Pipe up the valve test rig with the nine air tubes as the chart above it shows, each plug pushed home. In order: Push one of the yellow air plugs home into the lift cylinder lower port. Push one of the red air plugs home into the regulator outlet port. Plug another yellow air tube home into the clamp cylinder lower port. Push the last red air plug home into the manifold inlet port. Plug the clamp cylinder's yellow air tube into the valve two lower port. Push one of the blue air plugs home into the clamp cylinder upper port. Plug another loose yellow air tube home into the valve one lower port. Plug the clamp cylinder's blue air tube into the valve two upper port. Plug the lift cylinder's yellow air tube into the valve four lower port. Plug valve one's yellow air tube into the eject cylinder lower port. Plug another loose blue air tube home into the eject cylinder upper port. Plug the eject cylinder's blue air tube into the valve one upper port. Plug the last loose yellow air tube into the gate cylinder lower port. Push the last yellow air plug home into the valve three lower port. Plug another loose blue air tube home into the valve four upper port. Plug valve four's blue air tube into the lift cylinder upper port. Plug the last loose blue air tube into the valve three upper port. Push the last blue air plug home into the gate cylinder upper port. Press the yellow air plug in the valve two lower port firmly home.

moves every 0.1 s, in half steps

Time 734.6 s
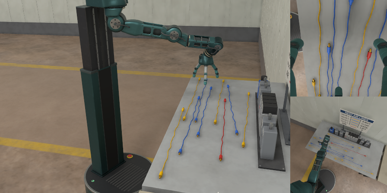C524 R590686730500600500576500435148t500416653i573542653m427542653e539612723

hold
R504500501500500498500t500506500i495497500m505497500
R508500499501502496500t500512500i490494500m510494500e502490500
R508500499499502496500t500511500i490494500m510494500
Rt500509500i491495500m509495500
Rt500506500i491495500m509495500
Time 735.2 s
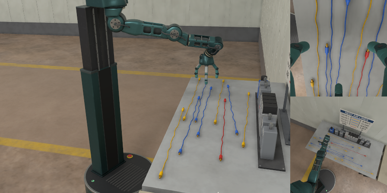C524 R591686730502600499575498434128t500428653i562536653m438536653e540610723

Rt500505500i491495500m509495500
Rt500505500i491495500m509495500
Rt500507500i491495500m509495500
Rt500508500i491495500m509495500
Rt500508500i490494500m510494500 B501500502
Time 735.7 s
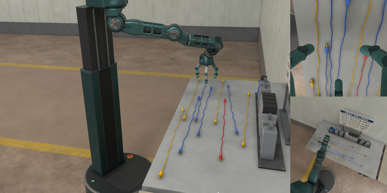C524 R592686730503600499575498434099t500439653i548528653m452528653e540610723

Rt500508500i490494500m510494500 B502500507
Rt500508500i490494500m510494500 B505500513
R502500500t500508500i490494500m510494500 B507500519
R502500500t500509500i489494500m511494500 B509500525
R502500502t500512500i489494500m511494500 B511500531
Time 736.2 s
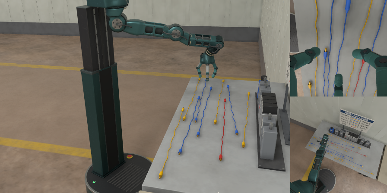C524 R594686736503600499578497438067t500451653i533519653m467519653e543611726

Rt500512500i489493500m511493500 B513500536
Rt500513500i490494500m510494500 B515501541
Rt500513499i494497499m506497499 B517501547
Rt500513499i496498499m504498499 B519501552
R500502500t500505498i492496497m508496497 B520501556
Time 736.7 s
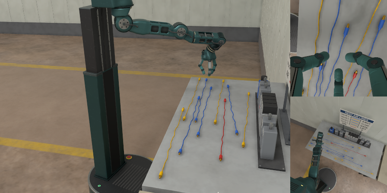C524 R599686756503600500587497451035t500471652i521512652m479512652e550611737

Rt500501500i499500500m501500500 B522501561
R500500502t500503501 B524501565
Rt500509498i491495496m509495496 B525502569
Rt500500501i502501501m499501501 B526502573
Rt500500501 B528502576
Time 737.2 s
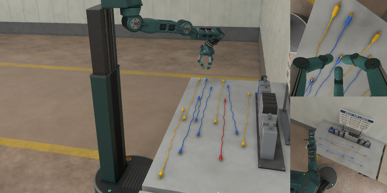C524 R601686786503600501596498473020t500479651i514508650m486508650e558610757

Rt500498501 B529502577
B530502581
B531502584
R500500502 B531503586
B532503588
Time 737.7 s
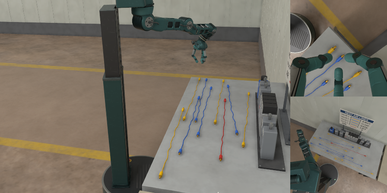C524 R594686823502600501600498502030t500477652i520512653m480511653e562610782

B532503588
B533503587
B533503589
B533503589
B532503589
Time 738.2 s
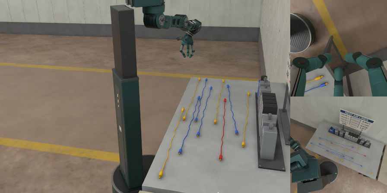C524 R575686859502600502594498534030t500477652i520512653m480511653e556611810

B532503588
B532503586
B531503584
B530503583
B529503580
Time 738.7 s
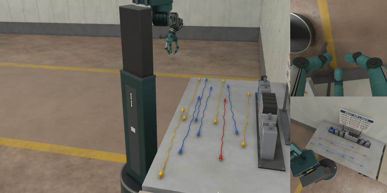C524 R545686886501600502578498562030t500477652i520512653m480511653e543611834

B529503577
B528503574
R500500500 B526502570
B525502566
B523502564
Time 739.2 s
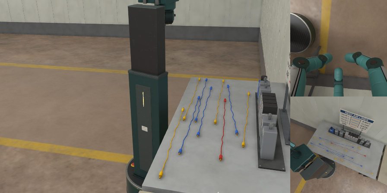C524 R517686900501600503561498579030t500477652i520512653m480511653e527611850

B522502561
B520502556
B519502551
R502500500 B516502545
B515502540
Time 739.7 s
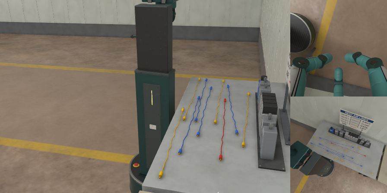C524 R491686906500600503543498590030t500477652i520512653m480511653e512611859

B513501535
B511501530
B508501525
B506501520
B504501514
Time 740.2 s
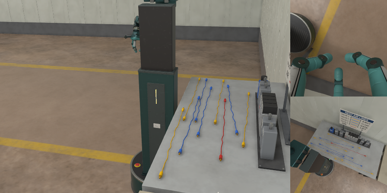C524 R477686907500600503533498595030t500477652i520512653m480511653e504611862

R502498498 B502501509
B498501504
B489501502
B477501503
R501496496 B464501507
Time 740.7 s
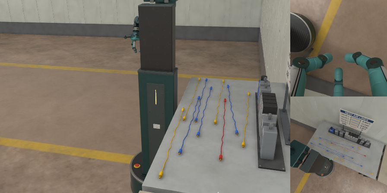C524 R477687906500600502533498594030t500477652i520512653m480511653e503610859

B453500511
B444500511
B438499510
B434499509
B433499508
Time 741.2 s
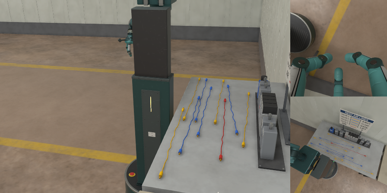C524 R467686876500600503532498595030t500477652i520512653m480511653e493610831

B433498506
B437498506
B442498504
B451498502
B460498501
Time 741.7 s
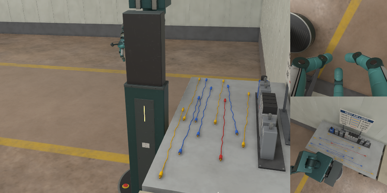C524 R456686848500600503531497595030t500477652i520512653m480511653e483610801

B472498500
B485498498
hold
hold
hold
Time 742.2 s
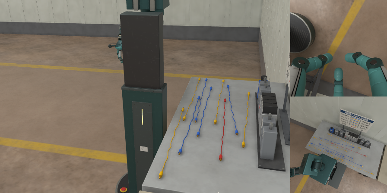C524 R453686838500600503531497595030t500477652i520512653m480511653e480610794

hold
hold
hold
hold
R500502502
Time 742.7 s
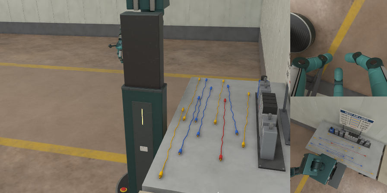C524 R453686838500600503531497595030t500477652i520512653m480511653e480610794

hold
hold
B500500500
R504500501
R515500506500504500500
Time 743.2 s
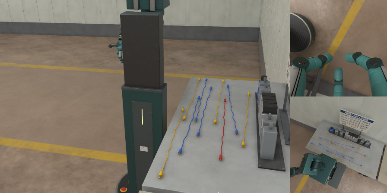C524 R453686839500600503531497595030t500477652i520512653m480511653e481611794

R531502512500510500500
R546504518500514500500
R564504522498518498500e539514507
R580506524498522498500e550524506
R596508524498526498500e559518510
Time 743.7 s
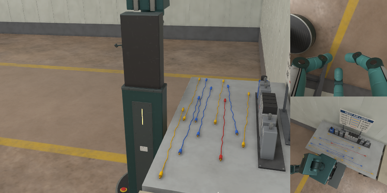C524 R467687843501600502544498590030t500477652i520512653m480511653e489612796

R610508524498530498500e569510509
R626510522498534498500e580514508
R641510518498538498500e588516505
R656512510496542498500e597514496
R667512501496546498500e602514491
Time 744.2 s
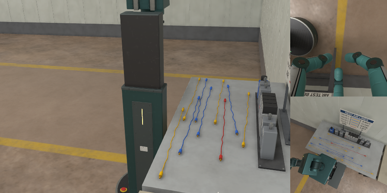C524 R501690848503600499570499571030t500477652i520512653m480511653e510615798

R675512488496548498500e607518484
R683512475496550498500e610520474
R687514458496552498500e613524466
R689514444494554497500e613520452
R687514427496556499500e612524446
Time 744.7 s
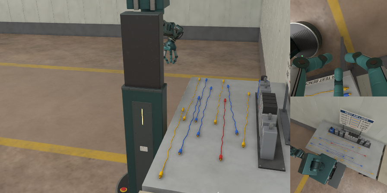C524 R548693840502600494595500533030t500477652i520512653m480511653e539620790

R685514413498554500500e609526433
R678516402502550500500e603526421
R671520395510546501500
R663520394518540500500
R655520391527532495500
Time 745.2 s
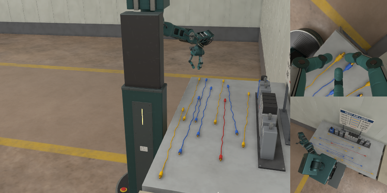C524 R590697818498600497600502492030t500477652i520512653m480511653e566627769

R647518392536524490500
R638514387540520485500
R626506383541516479500
R613502377538512473500
R599496376536510470500
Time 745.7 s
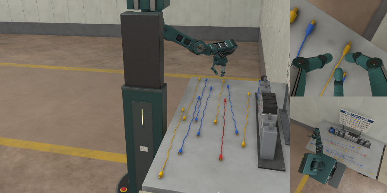C524 R626700789511595529596497473030t500477652i520512653m480511653e576639740

R585492374532510468500
R571488374528508467500
R556486376522508467500
R543482383518508468500
R530482391514508470500
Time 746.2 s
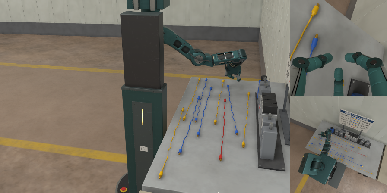C524 R648696754542575551589477461030t500477652i520512653m480511653e573649716

R521482402512508471500
R515484413509506475500
R510484425507506479500
R506486438504504482500
R502492452504504486500
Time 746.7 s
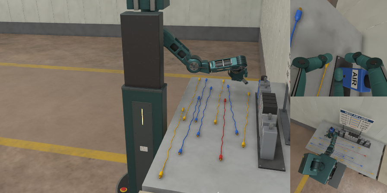C524 R652692732559560554581462455030t500477652i520512653m480511653e567654705

R500494466503504490500
R499496480501502494500
hold
hold
hold
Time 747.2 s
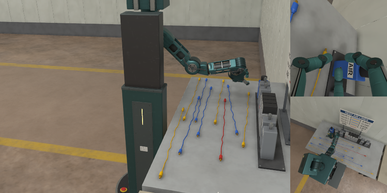C524 R652691727562556554578459453030t500477652i520512653m480511653e566656702

hold
hold
R500508500e500510500
R500524500e500526500
R500540500e500540500
R500550500e498546500
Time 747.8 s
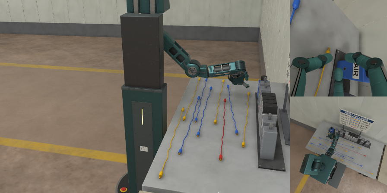C524 R652695728562556554578459453030t500477652i520512653m480511653e566660702

R500554500e498546500
R500550500e498544500
R500538500e500542500
R500522500e500536500
Re500518500
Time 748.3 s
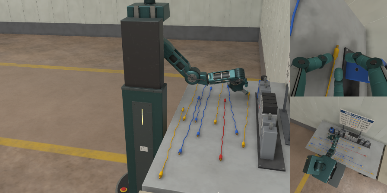C524 R652707727562556554578459453030t500477652i520512653m480511653e566671702

hold
hold
hold
R502502502
R511502509
R522504517
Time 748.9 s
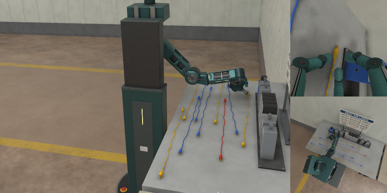C524 R653707728562556554578459453030t500477652i520512653m480511653e567671702

R535512525500498498500
R543518528
R537526525500498500500
R524534515
R511532507
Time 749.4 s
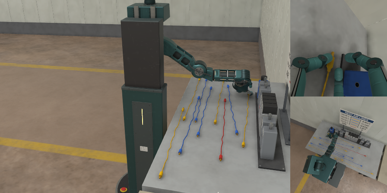C524 R662712734562556555579458454030t500477652i520512653m480511653e576661704

R504524502500500500500t500502501i497498500m503498500
R500516500t500508501i492495500m505497500
R500510500t500511500i493496500
R500510500t500506500m505497500
R500510500t500503498i497498498m504498498
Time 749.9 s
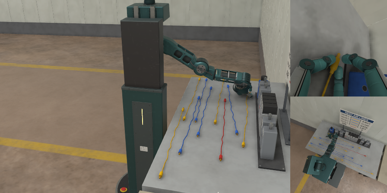C524 R663716734562555556578458454016t500484653i514508653m485509653e578658704

Rt500507495i490495494m510494494
R498512502t500513493i484491490m517490490
Rt500515492i484491490m518490489
Rt500514493i491495494m517490490
hold
hold
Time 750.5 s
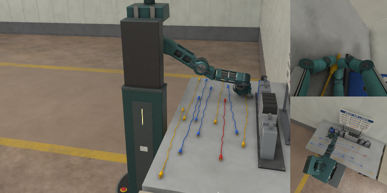C524 R663716734562555556578458454007t500486652i504502647m487508651e578658704

R494504503500502502500
R485496504500504502500
R475486507500510502500
R467474508500516500500
R455466506500524498500t500512494i496498498m515491492
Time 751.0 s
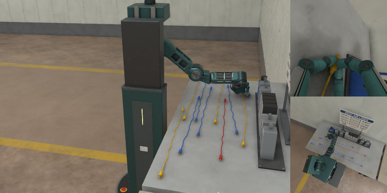C524 R659714735565556551575458449006t500486652i503502646m486508651e569670706

R445462503502528498500t500514493i494497496m517490490
R432460499502530498500m517489490
R418458491502534498500m517489490
R408460480502536498500m517489490
R403464467502536496500m516489490
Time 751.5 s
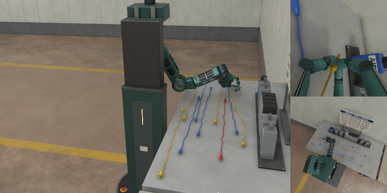C524 R640703733578555531557458429006t500486652i503502646m487508651e544687710

R412470450501534496500m516489490
R422478433500532498500m516489490
R440488416500532498500m516489490
R462496404500532498500m516489490
R489504398500532498500m516489490
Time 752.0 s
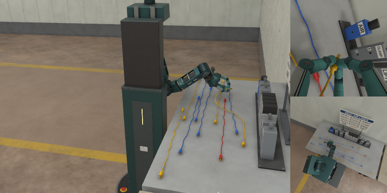C524 R623698714585553507533458416006t500486652i503502646m487508651e525693710

R513510399500534498500m516488490
R535514404498536498500t500510495i499499500m510491494
R550518410498538500500t500511495i497498499m512490493
R558520423500538500500t500513494i496497498m514489492
R563520438498536498500t499514492i494496495m516488490
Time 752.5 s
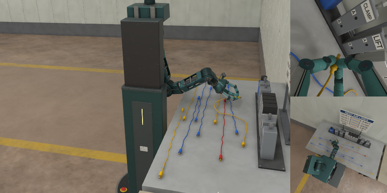C524 R632702689583552480505457410006t500485652i503502647m486508651e529692707

R560520453498534498500m516488490
R553520466498530498500m515488490
R541516479498522498500t499514493i494496496m515488490
R530512490500514498500t499514493m515487490
R519506496t499514493m515487490
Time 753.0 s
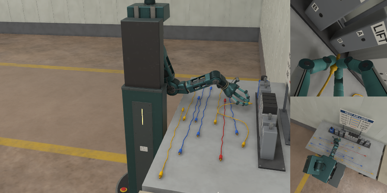C524 R644707680577550461484457411006t500486652i503502646m487508651e536690706

R508502499500502500500t499510495i500499500m510490494
Rt499510495m510490494
Rt499510495m510490494
Rt499510495m510490494
R504500499t499510495m510490494
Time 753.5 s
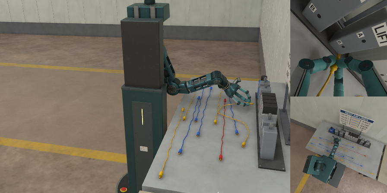C524 R645707680577550460483457412007t500485652i503502647m486508652e537689706

R511500495t499510495m510490494
R519498494t499510495m510490494
R521498493t499510495m510489494
R519498494t499510495m510489493
R515500494t499510495m510489493
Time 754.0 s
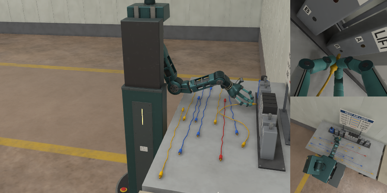C524 R649707679577550460483457411007t500485652i503502647m486508652e541688705

R513500496t499510495m510489493
R510500497t499510495m510489494
R510500499t499511495m510489494
R510498497i500499500m510489493
R508500497t499511494m510489493
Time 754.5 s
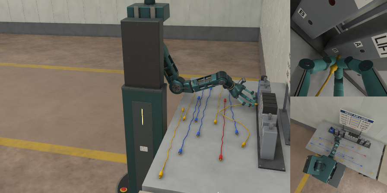C524 R652707678577550460483457411007t500486652i504502647m486508652e544686704

R508500497t499510494m510489493
R510500497t499512494i498499499m512488492
Rt499513493i496497497m514487491
R508500497t499514493i494496496m515486490
Rt499514493m515486490
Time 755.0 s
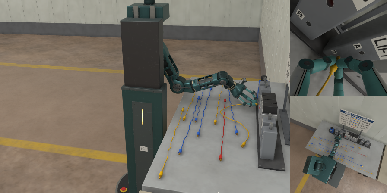C524 R653707678577551461483457411006t500486652i504502647m486508651e545686704

Rt499514493m515486490
Rt499514493m515485490
Rt499514493i495497497m515485490
Rt499507496i497498498m508492495
R500500500t500500499i499500500m501500500
Rt500499500i501500500m499500500
